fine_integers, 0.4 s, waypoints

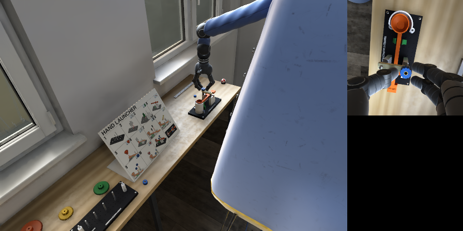R 663 -670 897, 0 0 -100, 99 10 0, 24, tips 0 -24 176, 15 22 178, -15 23 178. Base. Camera 8 454 1701, 50 -61 -62, -81 -58 -8
66267,-67010,89720,21022,23331,65,2435,0,-2448,17632,1517,2207,17750,-1517,2267,17798,0,0,0

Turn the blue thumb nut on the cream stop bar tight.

66351,-67172,89778,10939,29393,95,2450,0,-2459,17629,1517,2227,17745,-1517,2237,17793,2,7,5
